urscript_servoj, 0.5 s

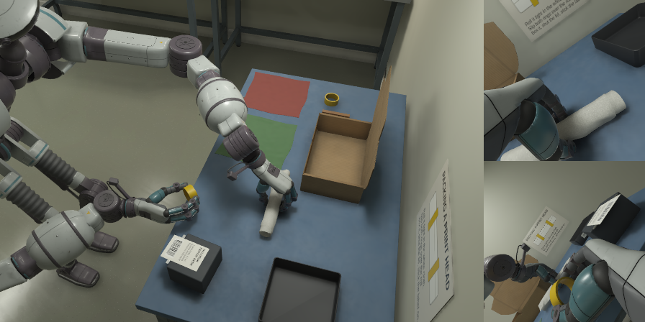R joints 51 49 -50 125 -39 -45 173, 701 -93 917, 63 78 1, 78 -63 0, 49, tips 22 22 153, 30 91 154, 7 93 154. L joints 114 18 -90 70 52 -64 61, 966 -16 873, 2 0 -100, -100 0 -2, 32, tips 21 -29 154, 30 -81 155, 6 -82 155. Torso joints 384. Base. Camera 1096 -807 1939, -20 65 -74, 96 29 0
servoj([0.8856, 0.8523, -0.8706, 2.1899, -0.6844, -0.7783, 3.0178]) # right
rq_move(149) # right
set_thumb([0.022, 0.022, 0.153]) # right
set_index([0.030, 0.091, 0.154]) # right
set_middle([0.007, 0.093, 0.154]) # right
servoj([1.9942, 0.3196, -1.5745, 1.2162, 0.9127, -1.1119, 1.0579]) # left
rq_move(186) # left
set_thumb([0.021, -0.029, 0.154]) # left
set_index([0.030, -0.081, 0.155]) # left
set_middle([0.006, -0.082, 0.155]) # left
set_torso([0.384])
set_base([0.000, 0.000, 0.0000])

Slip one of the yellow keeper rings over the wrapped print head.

servoj([0.8848, 0.8526, -0.8706, 2.1908, -0.6855, -0.7788, 3.0180]) # right
rq_move(180) # right
set_thumb([0.022, 0.034, 0.152]) # right
set_index([0.030, 0.086, 0.154]) # right
set_middle([0.007, 0.086, 0.153]) # right
servoj([2.0032, 0.3219, -1.5670, 1.2220, 0.9180, -1.1231, 1.0533]) # left
rq_move(218) # left
set_thumb([0.023, -0.058, 0.146]) # left
set_index([0.029, -0.063, 0.149]) # left
set_middle([0.006, -0.071, 0.151]) # left
set_base([0.000, 0.000, -0.0001])
